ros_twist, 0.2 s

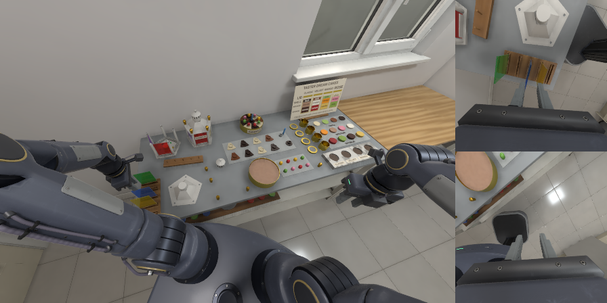R 301 -309 314, 0 0 -100, 0 -100 0, 35. L 228 475 189, 2 -1 -100, -78 -63 -1, 24. Base. Head 14 52. Camera 44 18 788, 60 15 -79, 24 -97 0

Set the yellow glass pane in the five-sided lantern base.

right_twist: {linear: {x: -0.001, y: -0.003, z: -0.001}, angular: {x: 0.00, y: 0.00, z: 0.00}}
right_gripper: {position: 0.035}
left_twist: {linear: {x: -0.103, y: -0.049, z: -0.077}, angular: {x: 0.05, y: 0.05, z: -0.51}}
left_gripper: {position: 0.024}
cmd_vel: {linear: {x: 0.000, y: 0.000}, angular: {z: 0.00}}
head: {pan: 0.00, tilt: 0.00}
